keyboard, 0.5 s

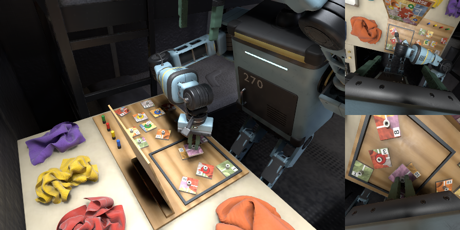R 79 566 561, 0 100 0, -98 0 21, 12. L 62 158 558, 0 100 0, -54 0 84, 110. Base. Camera 637, 0 61 79, 100 -1 0

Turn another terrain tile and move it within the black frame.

R> d37 f3 w23 e50 x6
